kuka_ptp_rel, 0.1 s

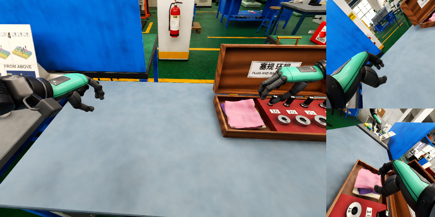R joints 85 59 -74 58 137 -85 -86, 557 -333 121, 4 32 -95, 13 94 32, 33, tips 15 23 124, 24 71 125, 7 71 125, -10 41 65, -21 39 60. L joints 58 96 -53 138 55 -36 43, 466 244 153, 33 -11 -94, -89 31 -34, 29, tips 15 -25 124, 24 -69 125, 6 -69 125, -10 -41 66, -22 -40 59. Torso joints 229. Base. Head 4 36. Camera 149 6 444, 72 6 -70, 7 -100 -1

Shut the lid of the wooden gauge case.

R: PTP_REL {A1 1.58, A2 2.94, A3 -1.37, A4 4.99, A5 -0.11, A6 3.29, A7 3.81}
R: GRIP(33.5)
L: GRIP(28.8)
